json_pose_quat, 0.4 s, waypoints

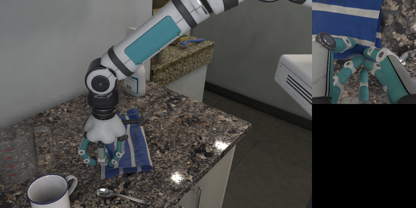R 91 679 38, 0 0 -100, -68 73 0, 38, tips 0 -38 147, 12 -4 148, 1 5 143, -22 30 146, -6 -4 144. Camera -525 635 583, 85 -12 -51, -11 -99 4
{"arm": {"position": [0.091, 0.679, 0.038], "rotation": [0.000, 0.366, -0.930, -0.001], "gripper": 0.038, "thumb": [0.000, -0.038, 0.147], "index": [0.012, -0.004, 0.148], "middle": [0.001, 0.005, 0.143], "ring": [-0.022, 0.030, 0.146], "little": [-0.006, -0.004, 0.144]}}

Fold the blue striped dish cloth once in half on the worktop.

{"arm": {"position": [0.082, 0.679, 0.025], "rotation": [0.001, 0.366, -0.931, 0.000], "gripper": 0.035, "index": [0.003, -0.001, 0.143], "middle": [0.000, -0.001, 0.139], "little": [0.001, 0.001, 0.140]}}
